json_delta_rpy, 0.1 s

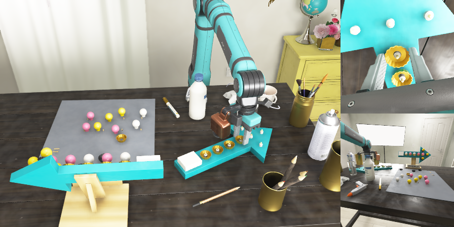R 614 304 46, 0 0 -100, 63 78 0, 38. Camera 1551 369 834, -75 -27 -60, -33 94 0

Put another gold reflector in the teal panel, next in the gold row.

{"arm": {"position": {"x": 0.0, "y": 0.0, "z": -0.4}, "grip": 0.31}}
